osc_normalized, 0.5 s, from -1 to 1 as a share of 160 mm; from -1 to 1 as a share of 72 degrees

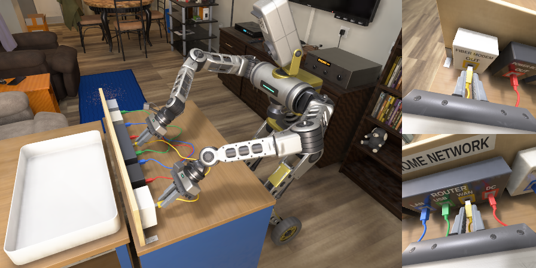R 682 -77 873, 77 -4 -64, -5 -100 0, 14. L 699 256 872, 76 -4 -64, -5 -100 0, 14. Base. Camera 850 802 1543, -37 -72 -59, -89 45 1

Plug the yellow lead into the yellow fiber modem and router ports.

[0.122, -0.009, -0.004, 0.000, 0.000, 0.000, 1.00, 0.124, -0.005, 0.003, 0.000, 0.000, 0.000, 1.00, -0.003, 0.000, 0.000]
